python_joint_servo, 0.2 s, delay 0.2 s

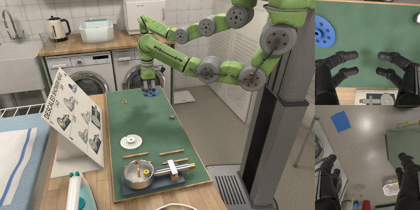R joints 36 67 -13 51 131 134 4, 580 -563 86, 0 0 -100, 0 100 0, 126, tips 18 -74 147, 18 74 147, -18 74 147, -18 -74 147. L joints -26 19 59 33 123 142 73, 561 -30 93, 3 2 -100, -22 98 1, 36, tips 18 26 130, 18 -25 131, -18 -26 131, -18 26 131. Torso joints 742. Base. Camera 524 994 653, -1 -85 -53, -100 3 -2
right.servo_j([0.631, 1.167, -0.221, 0.896, 2.280, 2.332, 0.078])
right.gripper.move(0.126)
right.move_thumb(0.018, -0.074, 0.147)
right.move_index(0.018, 0.074, 0.147)
right.move_middle(-0.018, 0.074, 0.147)
right.move_ring(-0.018, -0.074, 0.147)
left.servo_j([-0.457, 0.326, 1.034, 0.583, 2.139, 2.478, 1.266])
left.gripper.move(0.036)
left.move_thumb(0.018, 0.026, 0.130)
left.move_index(0.018, -0.025, 0.131)
left.move_middle(-0.018, -0.026, 0.131)
left.move_ring(-0.018, 0.026, 0.131)
torso.move(0.742)
base.move(0.000, 0.000, 0.000)

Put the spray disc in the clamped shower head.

left.servo_j([-0.601, 0.539, 0.765, 0.565, 2.245, 2.288, 1.533])
left.move_index(0.018, -0.026, 0.131)
left.move_ring(-0.018, 0.025, 0.131)
